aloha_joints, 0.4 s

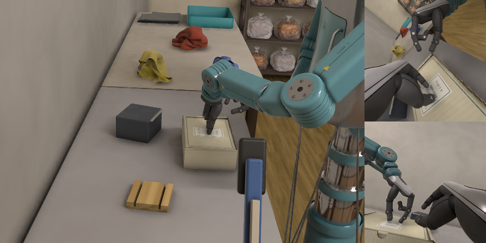R joints 0 34 -64 103 80 54 -34, 360 -79 120, 74 48 -46, 62 -22 76, 10, tips 16 29 124, 15 64 126, 6 43 74. L joints 46 20 -66 85 64 -56 -40, 430 -2 79, 9 1 -100, -3 100 0, 10, tips 15 -29 124, 15 -65 125, 7 -44 74. Torso joints 389. Base. Camera 529 1217 641, -1 -91 -41, -100 -1 5
[0.806, 0.350, -1.149, 1.484, 1.124, -0.982, -0.704, 0.10, 0.015, -0.029, 0.124, 0.015, -0.065, 0.125, 0.007, -0.044, 0.074, 0.004, 0.596, -1.113, 1.797, 1.398, 0.949, -0.597, 0.10, 0.016, 0.029, 0.124, 0.015, 0.064, 0.126, 0.006, 0.043, 0.074, 0.389, 0.000, 0.000, 0.000]

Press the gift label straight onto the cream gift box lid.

[0.766, 0.393, -1.160, 1.618, 1.056, -0.992, -0.606, 0.10, 0.015, -0.030, 0.125, 0.015, -0.065, 0.125, 0.007, -0.044, 0.074, 0.005, 0.596, -1.113, 1.796, 1.398, 0.948, -0.597, 0.10, 0.015, 0.029, 0.124, 0.016, 0.063, 0.126, 0.006, 0.043, 0.073, 0.389, 0.000, 0.000, 0.000]
